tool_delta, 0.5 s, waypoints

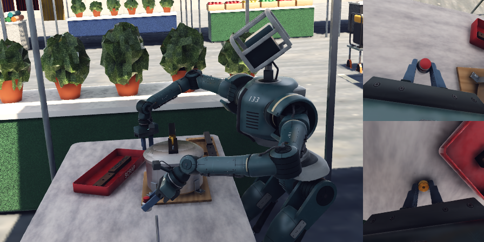R -200 775 2075, 1 100 0, -80 1 -60, 27. L -151 713 1386, -74 67 7, 9 0 100, 31. Base. Camera 793, -1 30 96, 100 5 0

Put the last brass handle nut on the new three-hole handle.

R500500489500500500473 L500500500500500500469
